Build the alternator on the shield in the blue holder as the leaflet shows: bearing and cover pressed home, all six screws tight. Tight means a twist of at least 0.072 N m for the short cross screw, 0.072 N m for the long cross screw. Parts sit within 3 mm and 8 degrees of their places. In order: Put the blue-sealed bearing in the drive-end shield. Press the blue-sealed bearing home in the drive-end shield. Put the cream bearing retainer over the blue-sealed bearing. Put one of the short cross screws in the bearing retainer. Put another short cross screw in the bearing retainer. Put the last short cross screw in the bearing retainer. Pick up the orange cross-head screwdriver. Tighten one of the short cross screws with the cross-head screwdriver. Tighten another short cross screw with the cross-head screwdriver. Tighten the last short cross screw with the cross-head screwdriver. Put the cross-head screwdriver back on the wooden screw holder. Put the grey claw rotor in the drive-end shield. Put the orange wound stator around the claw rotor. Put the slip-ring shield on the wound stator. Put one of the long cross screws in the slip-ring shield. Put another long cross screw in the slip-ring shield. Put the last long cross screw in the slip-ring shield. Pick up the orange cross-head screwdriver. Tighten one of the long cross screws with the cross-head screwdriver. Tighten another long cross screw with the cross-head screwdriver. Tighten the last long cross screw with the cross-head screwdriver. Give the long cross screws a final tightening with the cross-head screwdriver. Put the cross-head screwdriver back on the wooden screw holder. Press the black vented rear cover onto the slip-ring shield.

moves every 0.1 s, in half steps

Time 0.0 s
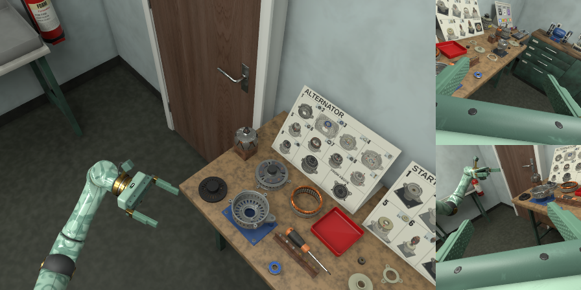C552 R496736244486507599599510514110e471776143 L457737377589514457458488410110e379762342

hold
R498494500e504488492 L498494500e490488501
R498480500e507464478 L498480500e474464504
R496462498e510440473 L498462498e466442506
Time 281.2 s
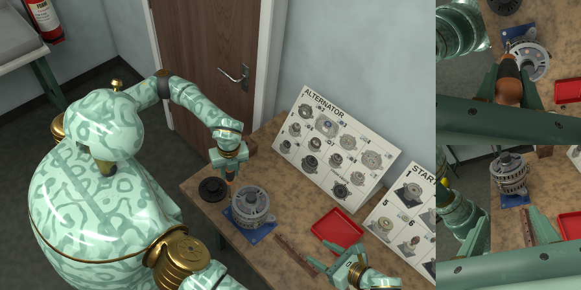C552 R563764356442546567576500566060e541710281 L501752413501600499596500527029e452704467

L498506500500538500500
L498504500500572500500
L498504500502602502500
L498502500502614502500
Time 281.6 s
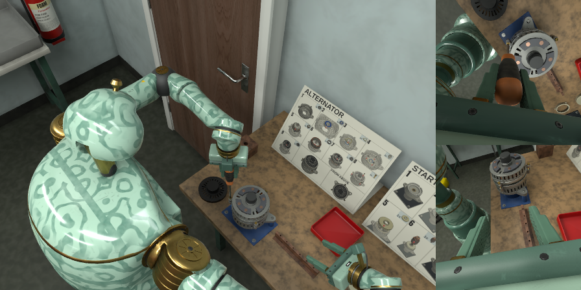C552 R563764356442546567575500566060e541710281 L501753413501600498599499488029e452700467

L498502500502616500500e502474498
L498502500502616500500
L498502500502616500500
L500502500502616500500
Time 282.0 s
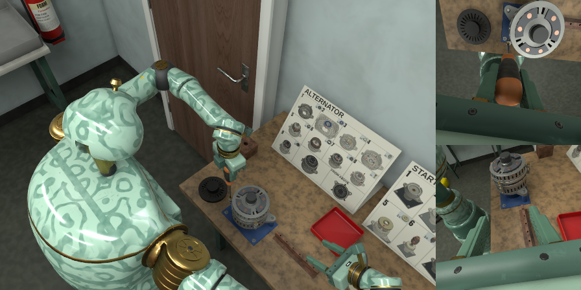C552 R563764356442546567575500566060e541710281 L501753413499600498546499411029e452694467

L500502500502618502500
L500502500502616500500
L498502500502616500500e500484498
L500502500500616500500
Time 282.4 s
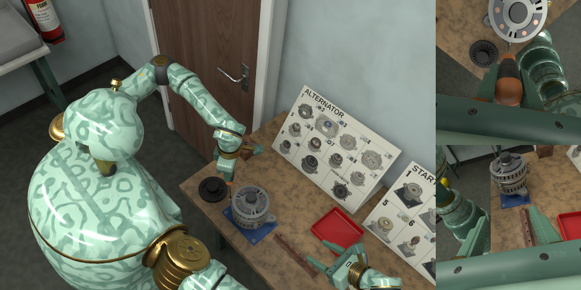C552 R563764356442546567576500566060e541710281 L501753413498600500462500407029e453688466

L500502502500616502500
L500504500500616502500
L500504500502616500500
L498504500502616500500
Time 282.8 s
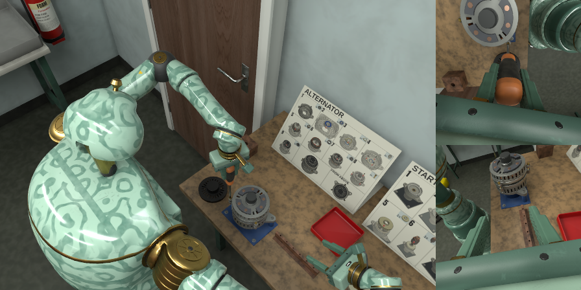C552 R563764356442546567576500566060e541710281 L501753414499600501409499458029e453683464

L500504500500616502500
L500504500500616502500
L500504500500616502500
L498504500502616502500
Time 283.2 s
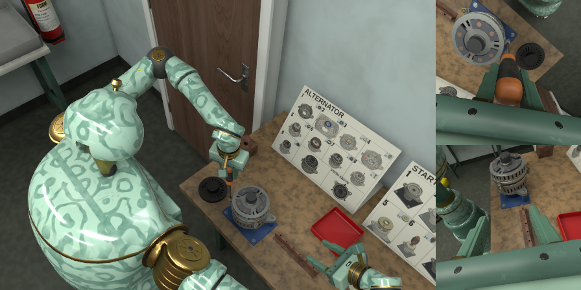C552 R563764356442546567575500566060e541710281 L501753414500600501414500552029e453679463

L498504498502616502500
L498504500502616502500
L498504500500608502500e500500500
L498504500500568502500
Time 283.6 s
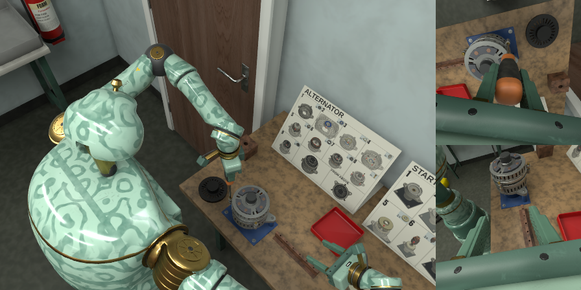C552 R563764356442546567576500566060e541710281 L501753414502600501482500598029e453676463

L498504500500526502500
hold
hold
L498490500500496500500
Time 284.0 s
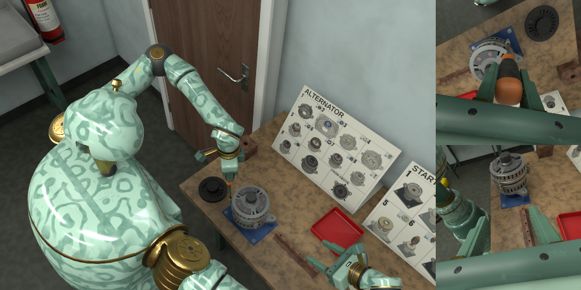C552 R563764356442546567576500566060e541710281 L501753414502600501493499600029e453676463

L498478500500488502500
L498480500500466502500
L498492498500442500500
L498498500498418498500
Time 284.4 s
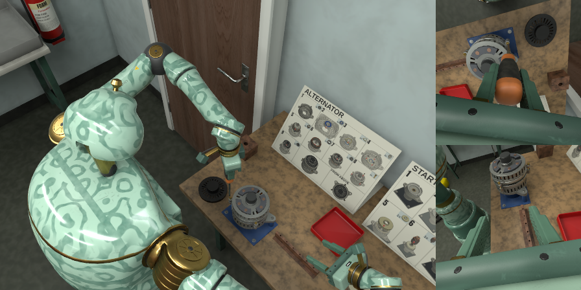C552 R563764356442546567575500566060e541710281 L501750413501600501469499595029e452675462

L500500500498398498500
L500500500498390498500
L498500500500388498500
L498500500500388500500
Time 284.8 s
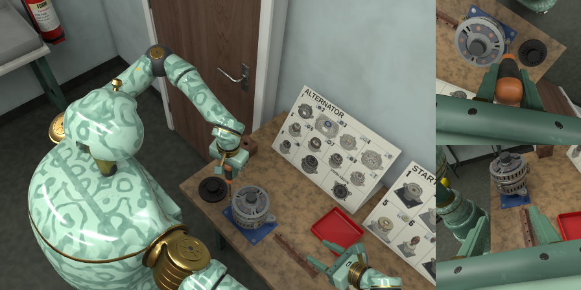C552 R563764356442546567575500566060e541710281 L501750414500600501416500554029e453677463

L500500500498388498500
L498500500498388498500
L498500500498388498500
L498500500500388500500
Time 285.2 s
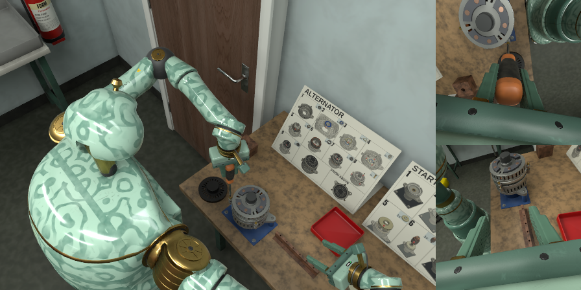C552 R563764356442546567576500566060e541710281 L501751414499600501407500463029e453681464

L500500498500388500500
L500500498500388498500
L498500500498388498500
L498500500498388498500e500530506
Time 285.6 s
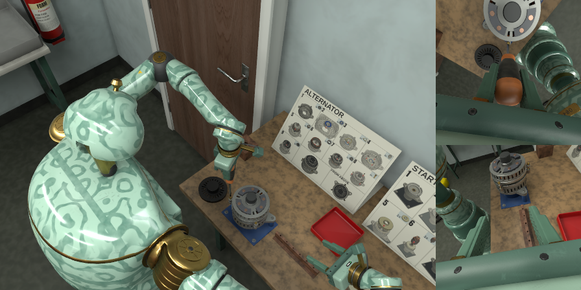C552 R563764356442546567576500566060e541710281 L501751413499600500466499406029e453685465

L498500500500386500500
L500500500500386500500
L500500498498388498500
L500500498498388498500
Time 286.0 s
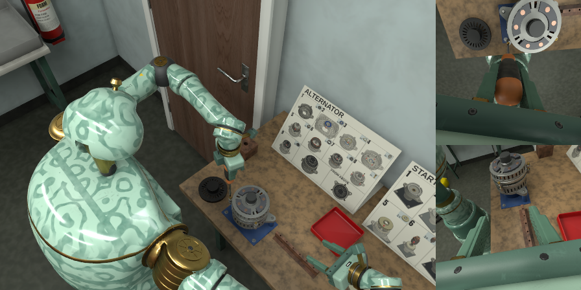C552 R563764356442546567575500566060e541710281 L501751413499600499548499412029e452691467

L498498500500388500500
L498500500500388500500
L500500498500388498500
L500500500498388498500
